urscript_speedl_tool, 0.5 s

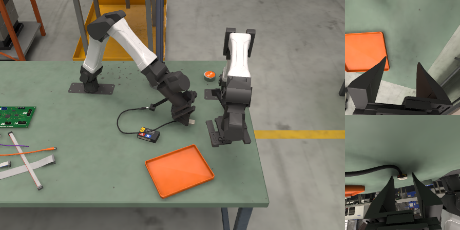R 49 975 943, 64 77 -8, 14 -2 99, 45. L 163 870 780, -6 99 9, 99 4 15, 75. Camera 988, 0 71 71, 100 1 0

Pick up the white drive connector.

speedl(in_tool([-0.003, -0.001, 0.002, 0.01, -0.02, -0.01]), a=5) # right
rq_move(191) # right
speedl(in_tool([0.000, 0.000, 0.000, 0.00, 0.00, 0.00]), a=5) # left
rq_move(0) # left
